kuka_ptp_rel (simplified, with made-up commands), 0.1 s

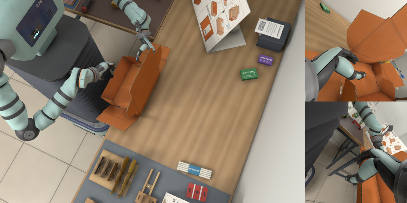R joints 24 31 -58 122 53 -69 15, 272 16 55, 3 10 -99, 24 97 10, 48, tips 13 9 104, 18 70 105, 4 70 105. L joints 4 34 -21 102 99 -39 46, 415 118 90, -4 -99 -16, -94 -2 35, 37, tips 13 -14 105, 18 -64 105, 3 -64 105. Torso joints 264. Base. Camera 808 -355 1212, -23 27 -94, 90 43 -9

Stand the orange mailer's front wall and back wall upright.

R: PTP_REL {A1 1.47, A2 -0.13, A3 0.44, A4 -1.42, A5 1.53, A6 0.43, A7 -0.66}
L: PTP_REL {A1 -1.20, A2 -1.81, A3 1.24, A4 -0.61, A5 1.93, A6 0.01, A7 -6.15}
L: GRIP(41.8)
